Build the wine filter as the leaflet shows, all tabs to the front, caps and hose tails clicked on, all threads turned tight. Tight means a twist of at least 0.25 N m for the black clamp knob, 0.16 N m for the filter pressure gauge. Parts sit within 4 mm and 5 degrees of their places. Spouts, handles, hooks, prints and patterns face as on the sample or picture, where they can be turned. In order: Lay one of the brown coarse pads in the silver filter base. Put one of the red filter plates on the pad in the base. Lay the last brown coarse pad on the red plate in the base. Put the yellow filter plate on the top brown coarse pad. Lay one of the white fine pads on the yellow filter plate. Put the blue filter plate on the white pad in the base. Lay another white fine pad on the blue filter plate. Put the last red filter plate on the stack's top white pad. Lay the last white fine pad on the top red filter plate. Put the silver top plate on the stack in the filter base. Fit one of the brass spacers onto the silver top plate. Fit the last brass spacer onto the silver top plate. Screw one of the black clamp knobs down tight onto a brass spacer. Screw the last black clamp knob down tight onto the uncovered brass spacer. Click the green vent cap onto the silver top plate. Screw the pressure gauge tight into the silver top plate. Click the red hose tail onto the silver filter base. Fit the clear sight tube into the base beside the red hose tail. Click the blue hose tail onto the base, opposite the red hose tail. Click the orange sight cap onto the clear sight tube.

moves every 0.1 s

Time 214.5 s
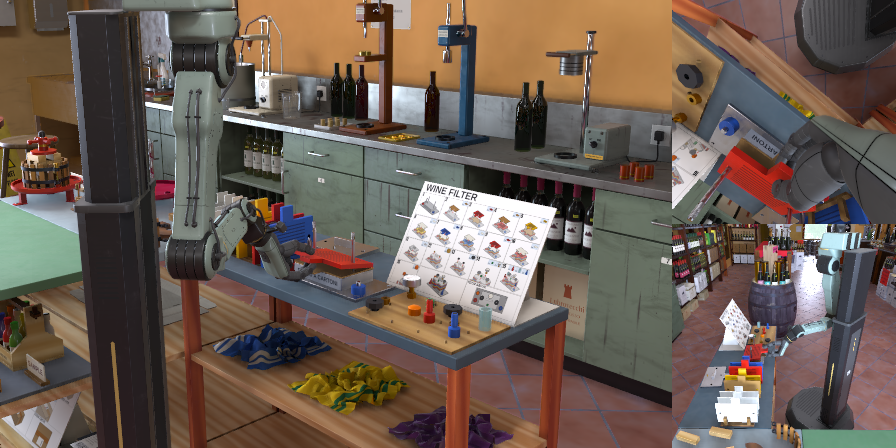C516 R478671787572513568490599492018t518539648i529575649m508576649r487551568e422632670

R498501498
R495505496i500497500m500498500
R493507494
R493507493
R492505492i501498499
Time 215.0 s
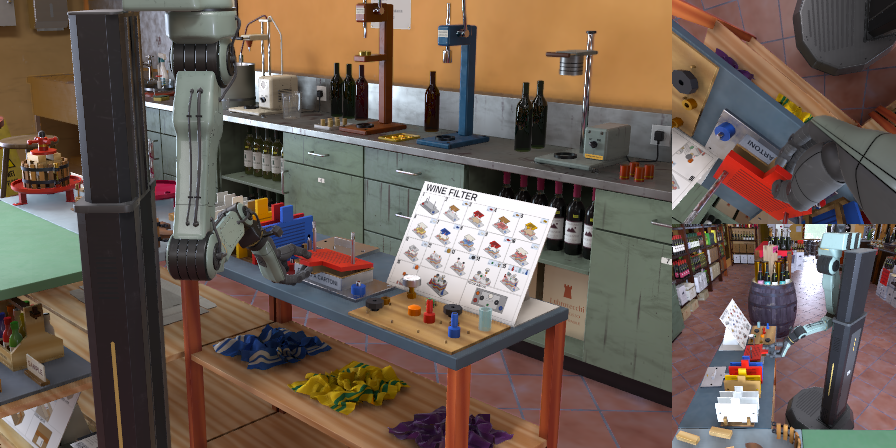C516 R476673785572513568490599492016t518539648i529574649m508574650r487551568e423631667

R491502491
R489495495499501502500
R487485504499504506500i500499500
R487476517500508510500t500499500i500500501r500499502
R488471529499511514500t501499500i500501501r500498506
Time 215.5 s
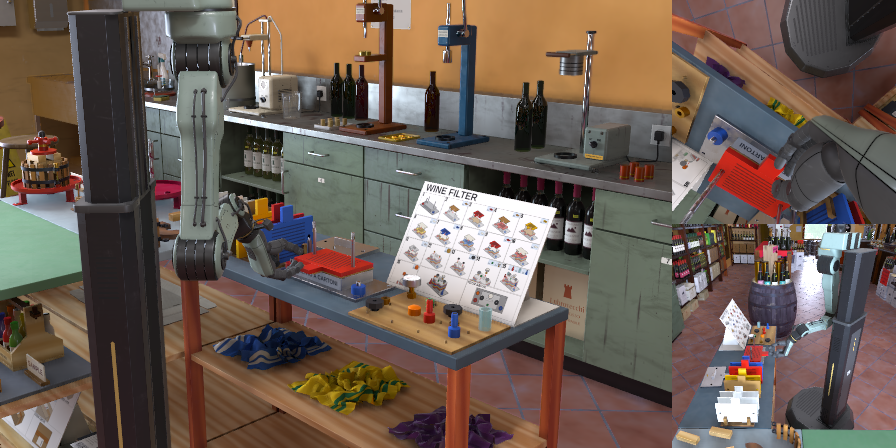C516 R470668785575520563481598492016t518539648i530572649m508574650r487551568e426632670

R489469536499512516500r500497508
R489470537499512516500i500501500r500498508
R490472537500513516500r500499506
R490474537500513517500
R490476539500513517500
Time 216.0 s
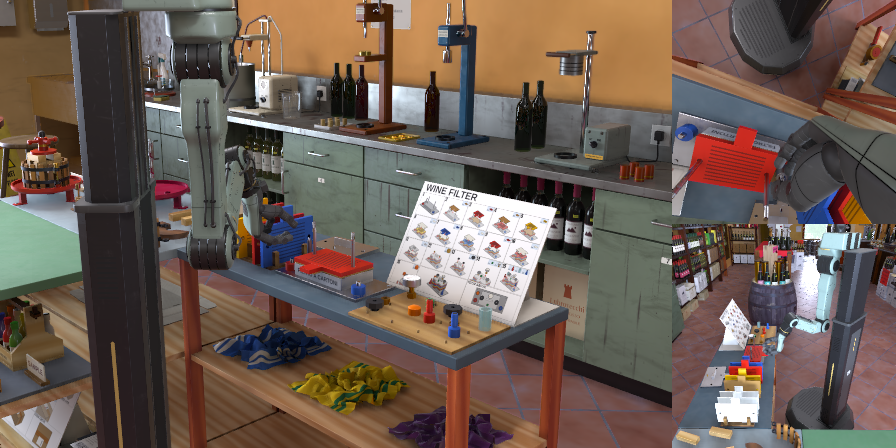C516 R464654803578544545451587500017t519538648i530573649m508574650r487548579e428636704

R490477540500514517500
R490478542500514518500
R490479543501515519500
R490480545501516520500
R489482547501516521500
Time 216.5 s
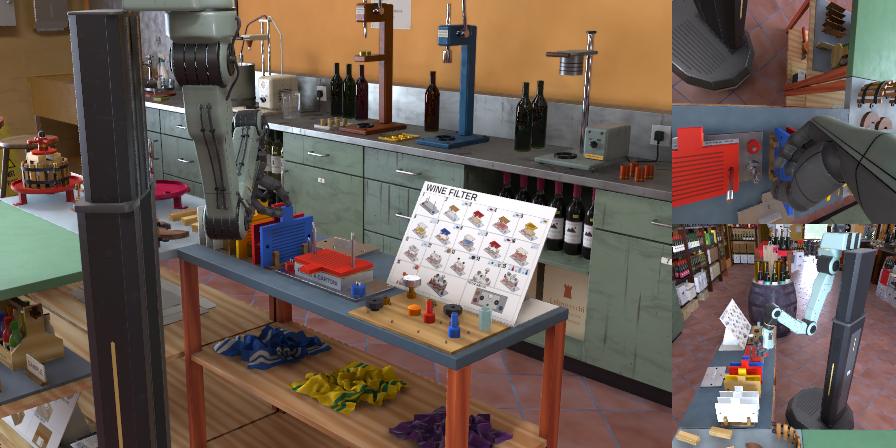C516 R459645823570566526429569516017t519538648i530573649m508574650r487548579e432628739

R489484549502517523500
R489488550502517523500
R490491550502517523500
R489494550502517523500
R490497549502517523500
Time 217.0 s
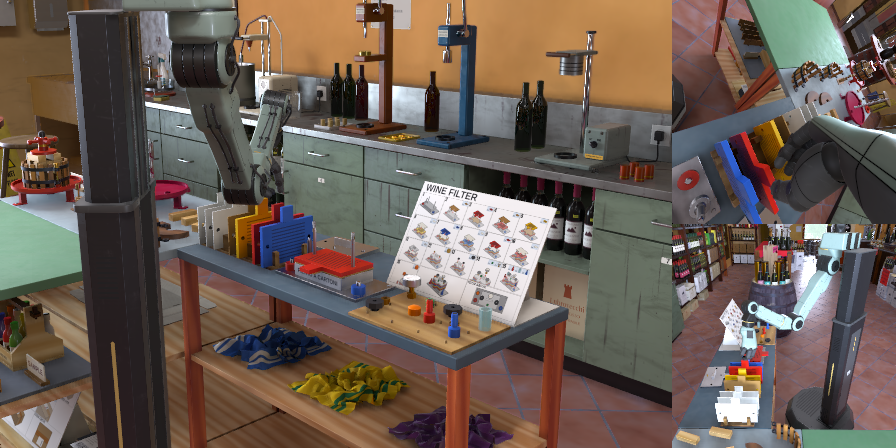C516 R452639850542590509417535543017t519538648i530573649m508574650r487548579e441613764

R490501547502516523500
R491504544503516521500
R492507540503514519500
R493510534503512516500
R494516528502511513500
